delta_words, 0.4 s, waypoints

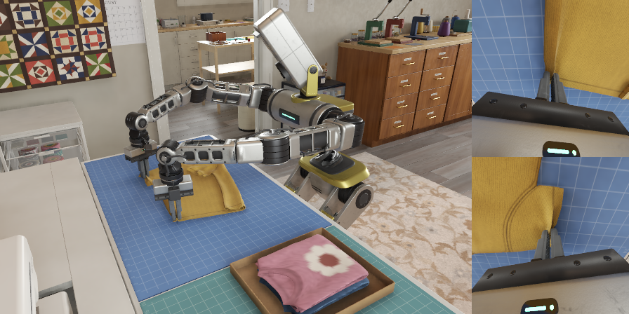R -361 617 1214, 0 100 0, -69 0 -72, 5. L -201 617 932, 0 100 0, 97 0 25, 6. Base. Camera 1395, -1 42 91, 100 3 0

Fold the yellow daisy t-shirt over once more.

R right 4 up 2 away 2 cw 1 open 1 L right 2 tipleft 1 open 1 B500500500
